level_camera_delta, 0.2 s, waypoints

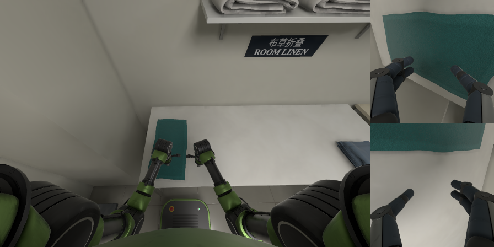R 90 871 343, 0 87 50, 0 -50 87, 74, tips 0 -46 145, 12 45 147, -12 45 147. L -112 871 346, 1 87 49, 0 49 -87, 75, tips 0 47 146, 12 -45 147, -12 -45 147. Base. Head 0 55. Camera 1802, 0 82 57, 100 0 0

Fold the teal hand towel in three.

R501500499500500500501t500500500i500499500m500500500 L501500500501500500501t500500500i500500500m500500500 B504516500 E499500
